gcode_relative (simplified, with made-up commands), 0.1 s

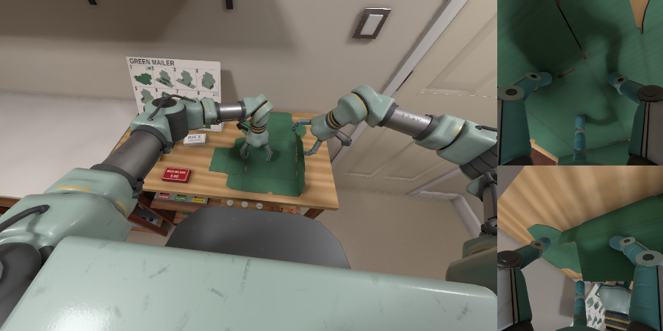R 561 -170 976, 34 26 -90, -54 84 4, 100, tips 0 -58 147, 51 29 147, -50 29 147. L 550 21 867, -1 0 -100, 100 0 -1, 96, tips 0 55 146, 48 -28 146, -49 -28 146. Base. Head 6 56. Camera 94 6 1458, 55 6 -84, 11 -99 0

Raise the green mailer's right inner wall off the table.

T1 G91 G1 X0.5 Y-7.0 Z18.3 A-0.2 B-0.4 C-0.4 S100.6
T1 M100 (index) -0.2 0.5 -1.0
T2 G91 G1 X0.0 Y0.0 Z0.0 A0.0 B0.0 C0.0 S97.4
T2 M100 (middle) -1.0 -0.4 0.1
